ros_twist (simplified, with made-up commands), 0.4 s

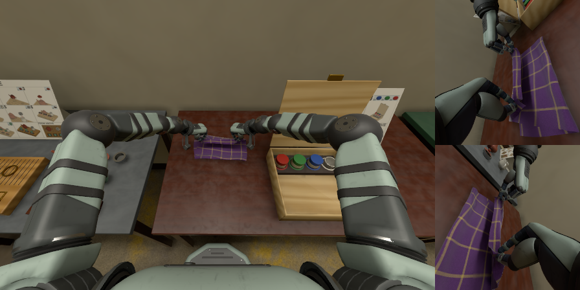R 632 -87 880, 15 1 -99, 55 83 9, 0, tips 11 25 104, 15 35 103, 5 38 53, -8 37 47. L 631 77 876, 15 -1 -99, -54 84 -9, 0, tips 14 -35 103, 14 -45 104, 5 -38 52, -8 -36 47. Base. Head 0 53. Camera 130 0 1491, 60 0 -80, 0 -100 0

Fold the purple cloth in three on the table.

right_twist: {linear: {x: -0.115, y: 0.000, z: -0.094}, angular: {x: -0.04, y: 0.23, z: 0.20}}
right_gripper: {position: 0.000}
right_thumb: {thumb_x: 0.000, thumb_y: 0.000, thumb_z: 0.000}
right_index: {index_x: 0.000, index_y: 0.000, index_z: 0.000}
right_middle: {middle_x: 0.000, middle_y: 0.000, middle_z: 0.000}
right_ring: {ring_x: 0.000, ring_y: 0.000, ring_z: 0.000}
left_twist: {linear: {x: -0.117, y: 0.000, z: -0.092}, angular: {x: 0.01, y: 0.25, z: -0.19}}
left_gripper: {position: 0.000}
left_thumb: {thumb_x: 0.000, thumb_y: 0.000, thumb_z: 0.000}
left_index: {index_x: 0.000, index_y: 0.000, index_z: 0.000}
left_middle: {middle_x: 0.000, middle_y: 0.000, middle_z: 0.000}
left_ring: {ring_x: 0.000, ring_y: 0.000, ring_z: 0.000}
cmd_vel: {linear: {x: 0.000, y: 0.000}, angular: {z: 0.000}}
head: {pan: 0.00, tilt: 0.00}
